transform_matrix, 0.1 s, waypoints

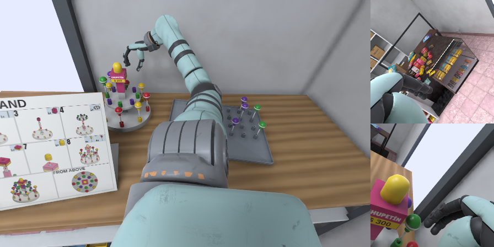R 282 -746 206, 22 10 -97, 93 -32 18, 34, tips 12 16 105, 20 63 105, 6 63 105. L 416 292 456, 0 0 -100, -100 0 0, 81, tips 13 10 103, 18 -89 104, 3 -90 105. Base. Head -85 44. Camera 44 -83 564, 1 -72 -69, -99 -9 9
right matrix: 0.292 0.930 0.223 0.282 0.941 -0.321 0.105 -0.746 0.169 0.179 -0.969 0.206; gripper: 0.034; thumb: 0.012 0.016 0.105; index: 0.020 0.063 0.105; middle: 0.006 0.063 0.105
left matrix: 0.001 -1.000 0.005 0.416 -1.000 -0.001 0.001 0.292 -0.001 -0.005 -1.000 0.456; gripper: 0.081; thumb: 0.013 0.010 0.103; index: 0.018 -0.089 0.104; middle: 0.003 -0.090 0.105
base: 0.000 0.000 0.000
head: -1.480 0.760

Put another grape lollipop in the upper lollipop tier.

right matrix: 0.325 0.920 0.217 0.206 0.933 -0.350 0.087 -0.751 0.156 0.174 -0.972 0.195
left matrix: 0.001 -1.000 -0.001 0.416 -1.000 -0.001 -0.001 0.291 0.001 0.001 -1.000 0.456
head: -1.472 0.758
